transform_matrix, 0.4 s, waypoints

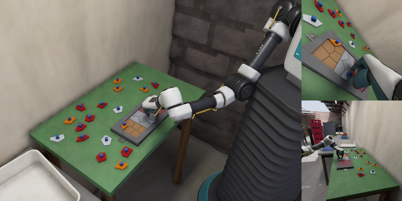R 535 -261 896, -19 -14 -97, 50 -86 3, 2, tips 16 34 124, 16 59 126, 7 45 64, -10 42 58, -22 41 52. Base. Camera 902 539 1726, -31 -70 -64, -92 38 3
matrix: 0.844 0.501 -0.192 0.535 0.482 -0.865 -0.140 -0.261 -0.236 0.026 -0.971 0.896; gripper: 0.002; thumb: 0.016 0.034 0.124; index: 0.016 0.059 0.126; middle: 0.007 0.045 0.064; ring: -0.010 0.042 0.058; little: -0.022 0.041 0.052
base: 0.000 0.000 0.000

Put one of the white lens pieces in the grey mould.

matrix: 0.844 0.502 -0.192 0.534 0.482 -0.865 -0.140 -0.263 -0.236 0.026 -0.971 0.909; gripper: 0.011; thumb: 0.015 0.029 0.124; index: 0.015 0.066 0.125; middle: 0.007 0.044 0.069; ring: -0.010 0.041 0.063; little: -0.022 0.041 0.054
